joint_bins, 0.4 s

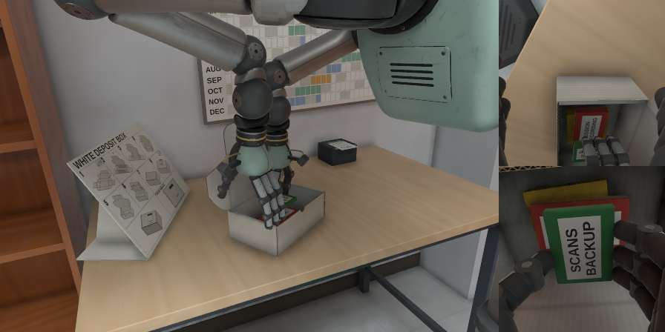R joints 82 5 -108 86 -70 -6 65, 470 28 105, 0 0 -100, -28 96 0, 49, tips 0 -33 145, 23 34 146, 0 34 146, -23 34 147. L joints 99 40 -123 136 -68 -22 19, 365 194 171, 13 3 -99, 95 29 14, 126, tips 0 75 145, 23 -74 147, 0 -74 147, -23 -74 147. Torso joints 856. Base. Camera -210 558 511, 79 -51 -35, -56 -83 -6

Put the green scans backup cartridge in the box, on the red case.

116 125 120 117 139 120 119 70 128 128 128 128 128 128 128 128 128 128 128 128 128 128 128 128 128 128 128 255 128 128 128 128 128 128 128 128 128 128 128 128 128 128 128 128
